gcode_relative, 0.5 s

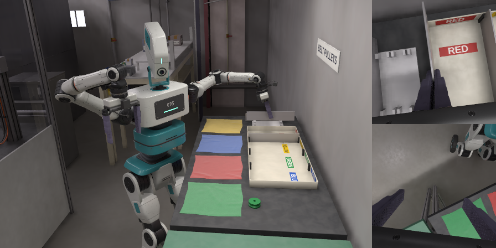R 314 -400 317, 0 0 -100, 0 100 0, 128. L 344 644 108, 24 19 -95, 61 -80 0, 4. Base. Camera 1429 -1098 844, -68 64 -36, 70 72 -5

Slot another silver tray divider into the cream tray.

T2 G91 G1 X71.8 Y-88.2 Z1.3 A0.0 B0.0 C0.0 S0.0
